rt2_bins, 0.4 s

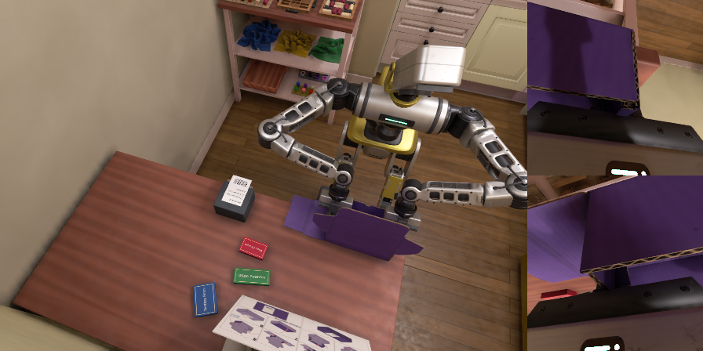R 446 -124 880, 51 -1 -86, 2 100 0, 3. L 437 105 881, 50 4 -86, 0 100 5, 18. Base. Camera 985 -156 2059, -48 -19 -86, -33 94 -3

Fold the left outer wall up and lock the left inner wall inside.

0 128 128 128 128 128 128 255 130 127 132 124 129 126 214 128 128 128
